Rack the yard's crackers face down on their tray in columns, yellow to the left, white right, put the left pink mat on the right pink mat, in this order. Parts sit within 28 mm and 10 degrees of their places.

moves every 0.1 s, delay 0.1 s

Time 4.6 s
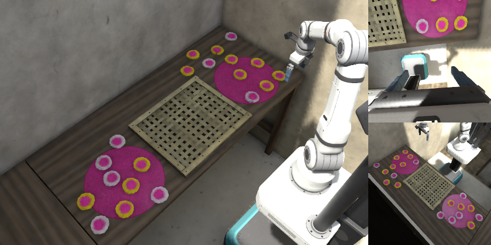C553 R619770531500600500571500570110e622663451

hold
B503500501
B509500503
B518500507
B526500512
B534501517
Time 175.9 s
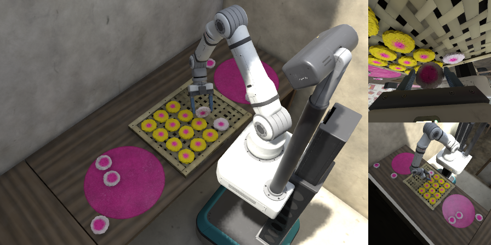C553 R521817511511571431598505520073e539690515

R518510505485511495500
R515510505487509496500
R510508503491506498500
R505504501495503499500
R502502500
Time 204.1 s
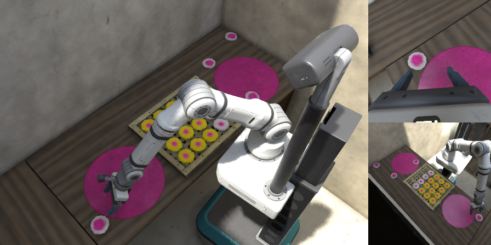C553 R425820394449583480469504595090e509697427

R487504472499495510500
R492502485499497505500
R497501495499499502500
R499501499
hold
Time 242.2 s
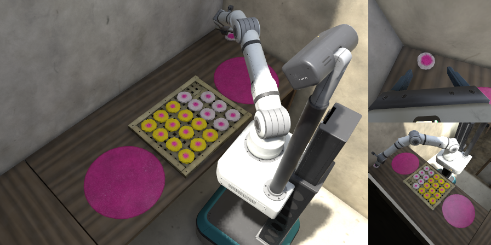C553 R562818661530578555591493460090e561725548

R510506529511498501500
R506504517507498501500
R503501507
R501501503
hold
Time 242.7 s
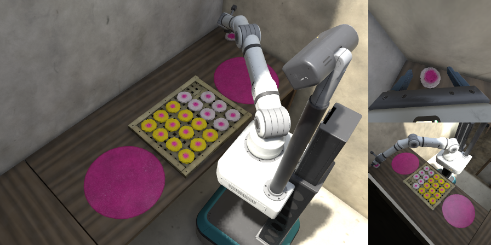C553 R565821672527570566592500462090e564736552

hold
hold
R500508501
R500516502501501500500
R500524503
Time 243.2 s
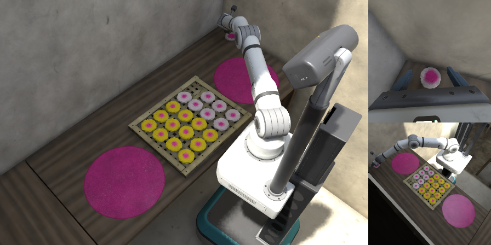C553 R565823673528570566592500462090e564738552

R500525503501500500497
R501523502501500499500
R501519501
R499514500501500500497
R499509499
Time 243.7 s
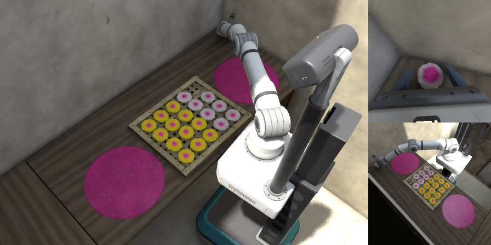C553 R565835674529568567592500461084e564749554

R500503500
hold
hold
R500500500500500500497
hold
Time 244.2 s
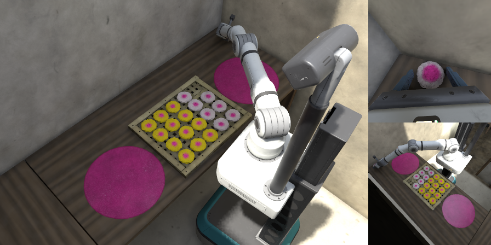C553 R565836674528568568592500461084e564750554

R500500500500500500497
hold
R500500500500500500497
hold
R500499500500500500497
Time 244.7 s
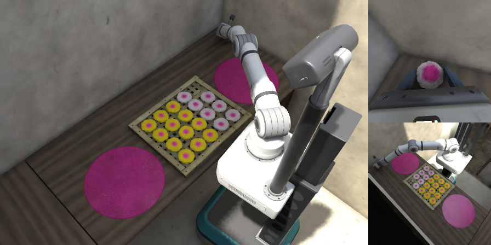C553 R565836674528568568592500461075e564751554

hold
R500499499500500500497
hold
R500499500
R500495500
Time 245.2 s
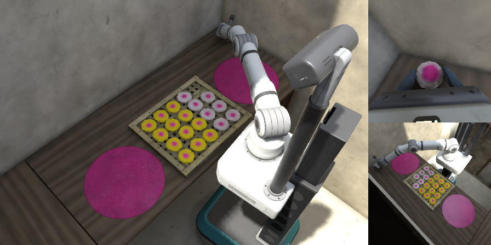C553 R565836674528568568592500461072e564750554

R500489499499501500500
R498477493497502499500
R494466486494503498500
R487464473490504498500
R482469462486504498500
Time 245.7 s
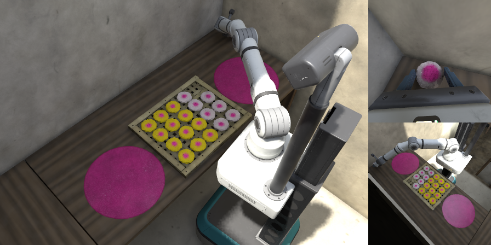C553 R563825670532571562591496458072e562742553

R479476454484503498500
R478482451483502499500
R477488449481502499500
R476491448480501500500
R476494448480500501500
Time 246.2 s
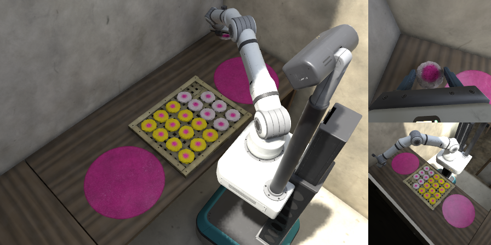C553 R552815645537585537589480458072e556721545

R477495448480499502500
R478497449480499503500
R478497451480499503500
R478498452480499504500
R478500453480498504500
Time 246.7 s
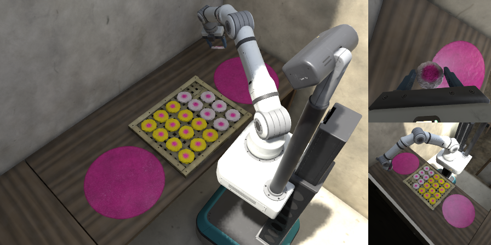C553 R541812619533594507590471468072e551712539

R479501455480497505500
R481501457480497506500
R481501458480498506500
R481502459480498507500
R481503460481497507500
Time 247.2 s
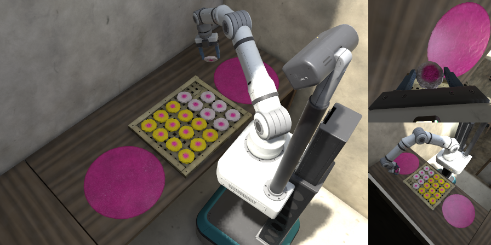C553 R531812595525593474594470483072e548710536

R483503461481497507500
R483504462481498507500
R483505464481498508500
R484506465482498508500
R484506466482498508500
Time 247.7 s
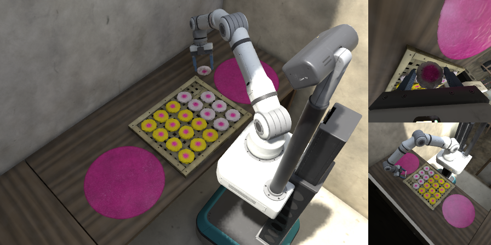C553 R522814575515582445598480497072e546713537

R485507467482498508500
R486509469482498509500
R488511472482499509500
R489512475483500508500
R492511483487501506500
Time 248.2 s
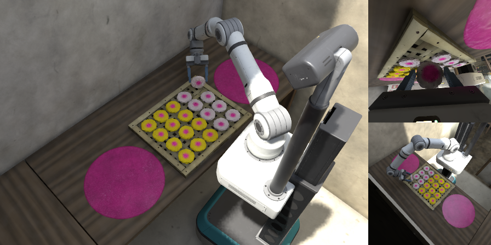C553 R515819559506562422600494504072e542721540

R495507490492501504500
R498503495496500502500
R500501498498500501500
hold
R500500500
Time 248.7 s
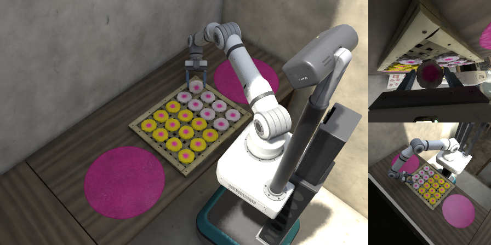C553 R513822555503553415600500504072e541728542

hold
hold
R500506501
R500511503
R500511506
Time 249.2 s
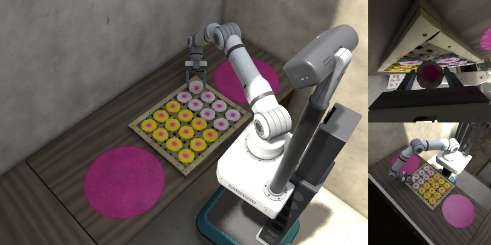C553 R513824555503553415600500503072e541729542

R500508509
R500506511
R500507511
R500508508
R500507504501500500509
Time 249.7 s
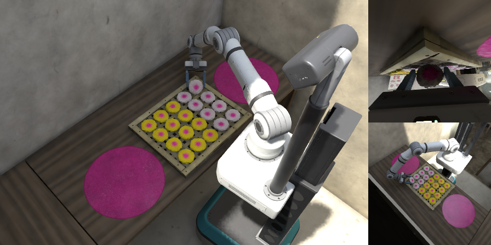C553 R512828560503553415600500503073e541736544

R500504501
R500502500
hold
R500499500
R500495499501500499500
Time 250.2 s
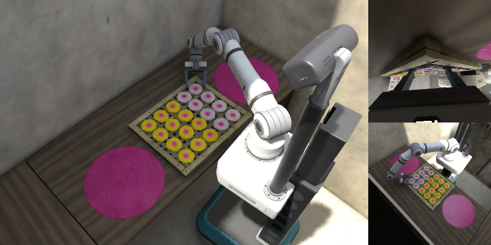C553 R512830561503553415600500503082e541738545

R499491497503500499500
R494484488506499497500
R488479478509497496500
R482480467510494495500
R479485459511492495497
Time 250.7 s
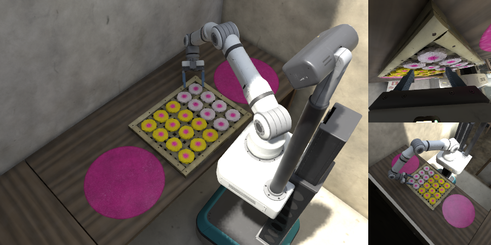C553 R509823554508562422600495506082e539726540

R477491456511491495500
R476493455511490497500
R476495455512489498497
R476496455512489499500
R477497455512488501497
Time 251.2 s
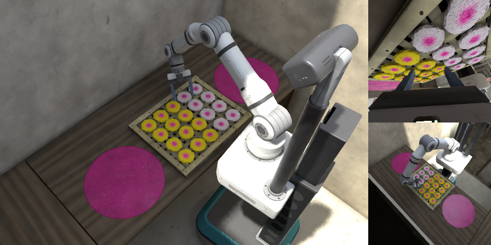C553 R497818530525576439597486522076e526707521

R477498455512488502500
R476499455513488503497
R476500455513488505500
R476501455512487506497
R476501454511487507500
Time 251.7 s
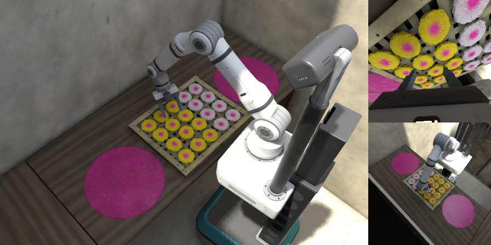C553 R485818506531589465590484540067e518694498

R475502454510487508497
R476503454510487510500
R476504454509487511497
R475505453508488511500
R475507453507488511497
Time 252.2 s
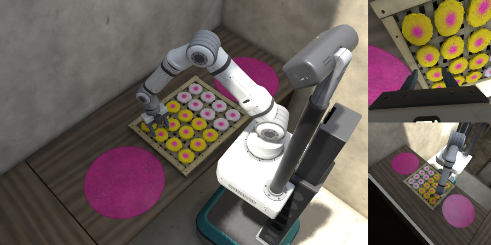C553 R472820481521597489580489558061e514688475

R475508454505488512500
R478510457504490512497
R481511463503492510500
R487509475502494507497
R492505487500497504500
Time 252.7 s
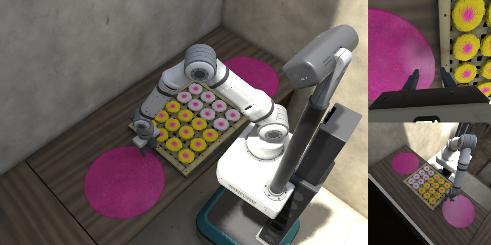C553 R461824460504600500570498571055e512688458

R497502495500499502497
hold
R500500500500500500497
hold
hold
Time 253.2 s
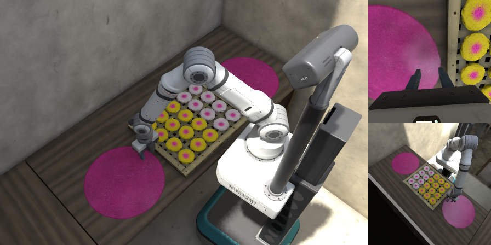C553 R459826456500600501568500573046e511688456

hold
R500507499
R500515499
R500523499
R500524499
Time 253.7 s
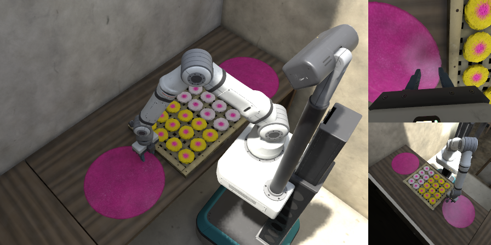C553 R459830456500600500568500573046e509690456

R500520500
R500513500
R500509500
R500507500
hold
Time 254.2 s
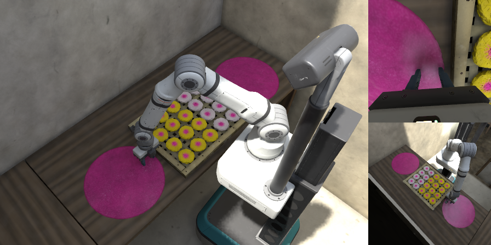C553 R459838456500600500568500573045e504696456

R500504500500500500497
hold
hold
hold
hold
R500504500500500500491
